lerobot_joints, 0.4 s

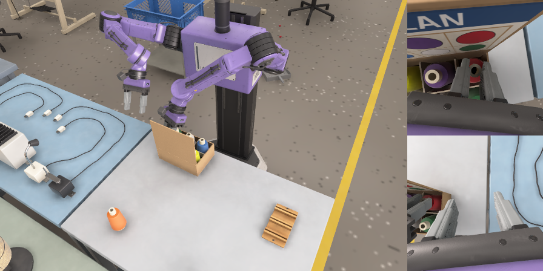R joints 129 63 66 131 58 84 37, 480 -190 209, 53 7 -85, 14 -99 0, 60. L joints 132 7 52 110 75 47 69, 493 -43 117, 48 -19 -86, -36 -93 0, 20. Torso joints 688. Base. Camera 1154 535 1007, -59 -36 -72, -47 88 -5
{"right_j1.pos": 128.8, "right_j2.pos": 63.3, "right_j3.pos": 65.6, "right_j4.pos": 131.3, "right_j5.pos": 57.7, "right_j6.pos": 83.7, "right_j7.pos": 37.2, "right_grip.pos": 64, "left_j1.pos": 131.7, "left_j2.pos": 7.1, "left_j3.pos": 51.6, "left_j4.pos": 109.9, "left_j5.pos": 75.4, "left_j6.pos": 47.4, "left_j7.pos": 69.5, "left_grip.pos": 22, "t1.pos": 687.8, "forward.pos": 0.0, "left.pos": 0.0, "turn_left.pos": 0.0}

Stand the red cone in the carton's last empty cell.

{"right_j1.pos": 128.8, "right_j2.pos": 63.3, "right_j3.pos": 65.6, "right_j4.pos": 131.3, "right_j5.pos": 57.7, "right_j6.pos": 83.7, "right_j7.pos": 37.2, "right_grip.pos": 64, "left_j1.pos": 131.3, "left_j2.pos": 6.8, "left_j3.pos": 51.3, "left_j4.pos": 109.9, "left_j5.pos": 74.7, "left_j6.pos": 47.1, "left_j7.pos": 70.3, "left_grip.pos": 0, "t1.pos": 687.8, "forward.pos": -0.1, "left.pos": 0.0, "turn_left.pos": 0.0}
